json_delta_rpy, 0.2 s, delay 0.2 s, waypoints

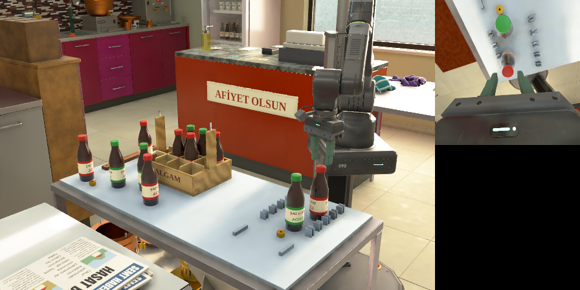R 427 -218 210, 0 0 -100, -84 -54 0, 43. Base. Camera 1703 -574 724, -94 4 -34, 5 100 -2

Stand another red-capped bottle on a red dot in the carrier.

{"arm": {"position": {"x": 0.0, "y": 0.0, "z": -28.0}}, "base": {"forward": 0.1, "left": 0.0, "turn_left": 0.1}}
